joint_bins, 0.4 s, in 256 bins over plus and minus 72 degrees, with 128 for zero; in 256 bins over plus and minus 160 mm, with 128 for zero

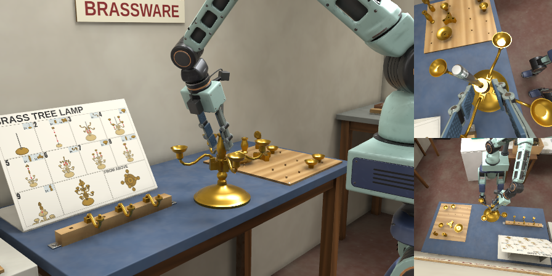R joints -40 44 -35 99 -4 49 104, 528 -1 165, 1 -46 -89, -100 -1 0, 43. Torso joints 401. Base. Camera -206 958 460, 61 -76 -23, -78 -63 -1

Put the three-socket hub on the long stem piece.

124 120 126 127 125 136 126 80 128 128 128 128
